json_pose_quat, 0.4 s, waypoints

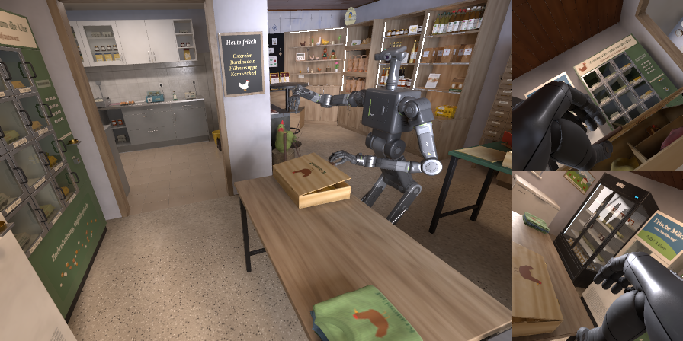R 477 -338 1203, 30 43 -85, 48 70 53, 62, tips 15 8 124, 21 85 125, 4 85 125, -12 86 121, -28 88 109. L 409 59 942, 81 -32 -49, -46 18 -87, 22, tips 15 -28 125, 21 -65 125, 4 -65 125, -13 -66 122, -27 -68 109. Base. Camera 1222 1259 1543, -23 -88 -42, -96 28 -6
{"right": {"position": [0.477, -0.338, 1.203], "rotation": [0.083, 0.285, 0.918, 0.262], "gripper": 0.062, "thumb": [0.015, 0.008, 0.124], "index": [0.021, 0.085, 0.125], "middle": [0.004, 0.085, 0.125], "ring": [-0.012, 0.086, 0.121], "little": [-0.028, 0.088, 0.109]}, "left": {"position": [0.409, 0.059, 0.942], "rotation": [0.282, -0.487, 0.713, -0.418], "gripper": 0.022, "thumb": [0.015, -0.028, 0.125], "index": [0.021, -0.065, 0.125], "middle": [0.004, -0.065, 0.125], "ring": [-0.013, -0.066, 0.122], "little": [-0.027, -0.068, 0.109]}, "base": [0.000, 0.000, 0.000]}

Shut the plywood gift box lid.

{"right": {"position": [0.477, -0.337, 1.203], "thumb": [0.015, 0.007, 0.124], "index": [0.021, 0.084, 0.126], "ring": [-0.012, 0.086, 0.122]}, "left": {"position": [0.406, 0.059, 0.916], "rotation": [0.290, -0.483, 0.707, -0.427], "gripper": 0.019, "thumb": [0.015, -0.030, 0.124]}}
